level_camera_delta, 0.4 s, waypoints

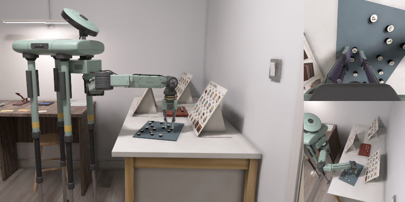R 105 413 1444, 1 100 1, -100 0 6, 24. Base. Camera 462, 0 19 98, 100 -1 0

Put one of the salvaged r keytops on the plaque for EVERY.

R500502498499500500500 B500500500
